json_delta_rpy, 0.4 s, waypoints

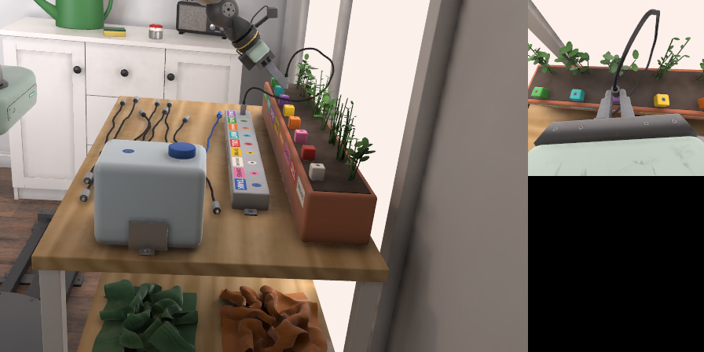R 736 130 158, 70 10 -70, 15 -99 0, 12. Base. Camera 540 -1276 470, 12 92 -37, 99 -9 10

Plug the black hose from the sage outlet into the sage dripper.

{"arm": {"position": {"x": 0.1, "y": -1.7, "z": -8.7}, "rotation": {"roll": -0.1, "pitch": -0.5, "yaw": 0.0}, "grip": 0.00}, "base": {"forward": 0.0, "left": -0.2, "turn_left": 0.0}}
